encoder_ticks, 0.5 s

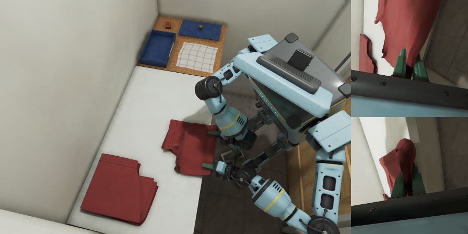R joints 126 -13 -122 109 -98 113 77, 379 -61 21, 47 -69 -56, -47 34 -82, 11. L joints 91 54 -86 126 34 -35 -43, 491 89 24, 52 -64 -57, -47 34 -81, 12. Torso joints 359. Base. Camera 772 349 1059, -21 -48 -85, -92 40 0
3487,1898,663,3284,937,3334,2919,11,3087,2663,1074,3479,2432,1651,1562,12,359,0,0,2048

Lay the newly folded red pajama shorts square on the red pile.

3581,1931,686,3321,1007,3248,2872,5,3202,2644,1041,3480,2587,1584,1526,6,360,0,0,2048
